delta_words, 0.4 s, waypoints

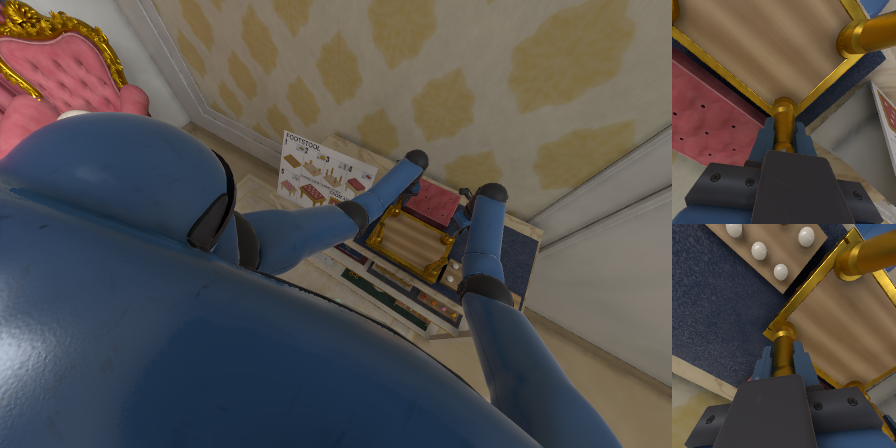R 448 749 383, 0 100 -1, -96 0 -29, 28. L 253 749 517, 0 100 0, -100 0 4, 28. Base. Camera 881, 0 87 48, 100 0 0

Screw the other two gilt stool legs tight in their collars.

R left 2 away 2 cw 30 open 15 L left 1 up 1 away 1 cw 30 open 15 B500500501
